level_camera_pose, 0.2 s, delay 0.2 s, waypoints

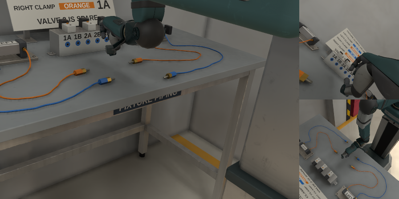R -106 283 947, -28 78 56, -45 -62 64, 14, tips 17 26 107, 17 68 107, 6 43 75. Camera 358, 4 43 90, 100 -9 0
R473571487472578556455438564014t500500500i500500500m500500500

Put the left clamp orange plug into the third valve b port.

R467576479482592535441461571015t500499500m500500499
